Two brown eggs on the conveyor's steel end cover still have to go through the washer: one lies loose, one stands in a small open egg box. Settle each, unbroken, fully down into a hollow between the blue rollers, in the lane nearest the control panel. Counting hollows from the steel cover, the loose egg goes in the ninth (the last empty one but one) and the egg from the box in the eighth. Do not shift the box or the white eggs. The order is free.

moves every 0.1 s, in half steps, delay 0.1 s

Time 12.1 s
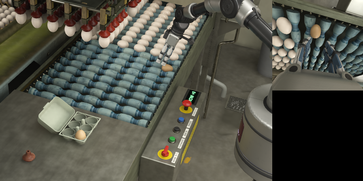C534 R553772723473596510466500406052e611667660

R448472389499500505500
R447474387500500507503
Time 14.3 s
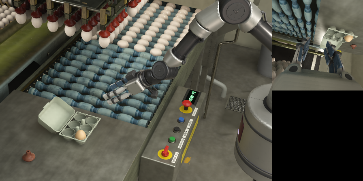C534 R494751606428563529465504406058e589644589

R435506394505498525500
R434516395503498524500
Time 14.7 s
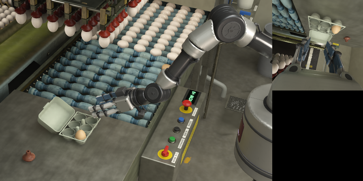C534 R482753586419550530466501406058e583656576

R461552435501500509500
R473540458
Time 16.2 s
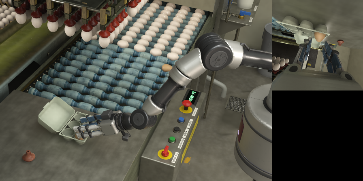C534 R471768577417547530466500406046e576675571

R496514500
R498510501
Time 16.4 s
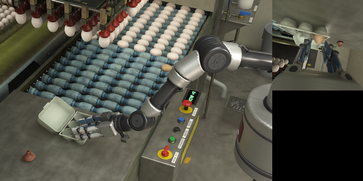C534 R471770577417547530466500406046e575677571

hold
hold
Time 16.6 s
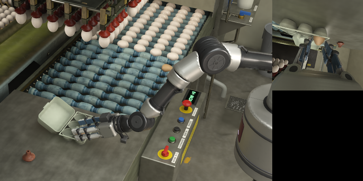C534 R470771577417547530466500406046e575678571

hold
R502500499500500500488
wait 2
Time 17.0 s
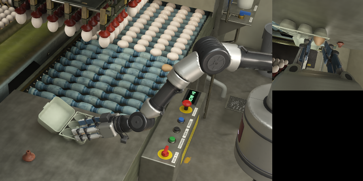C534 R471771577417547530466500406046e575677571

hold
hold
hold
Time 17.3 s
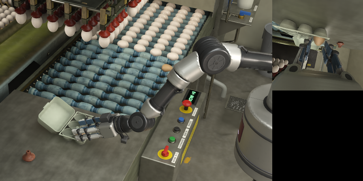C534 R471771577417547530466500406046e575677571

hold
hold
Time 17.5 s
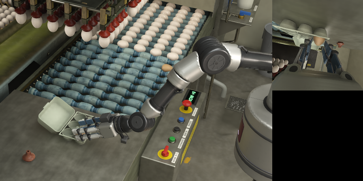C534 R471771577417547530466500406038e575677571

hold
hold
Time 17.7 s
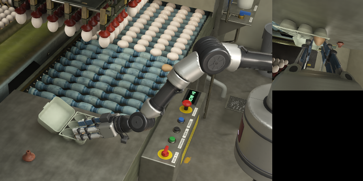C534 R471771577417547530466500406037e575677571

R500482500
R500462500
R498436501
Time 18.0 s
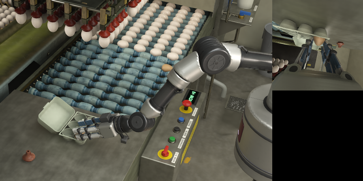C534 R471769577417547530466500406037e576675571

R500430500
R498434501
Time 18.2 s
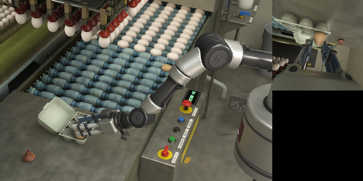C534 R471763577417547530466500406037e577670572

R500454500
R500476500
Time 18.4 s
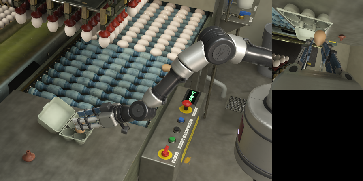C534 R471756577417547530467500406037e579666572

hold
hold
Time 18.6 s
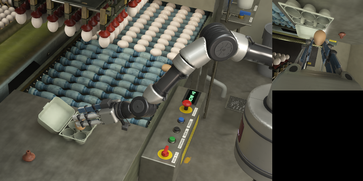C534 R470754577417547530466500406037e579665572

hold
R511496519
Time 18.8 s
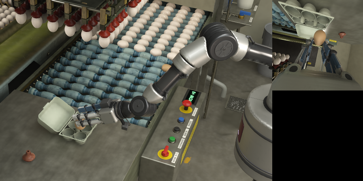C534 R470754577417547530466500406037e579665572

R525492543499500498500
R542486575497500490500
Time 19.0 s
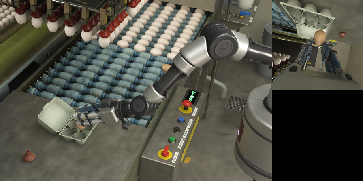C534 R472754581417547530466500406037e580663574

R551484595496500481500
R558486605493498476500
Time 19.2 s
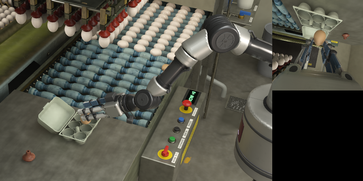C534 R477752589419552529467501406037e581657579

R561492611492498475500
R561500611490498476500
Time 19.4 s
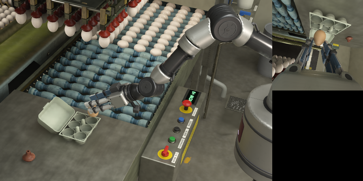C534 R483751600424559527468501405037e584650586

R562506610492498475500
R562512610489500474500
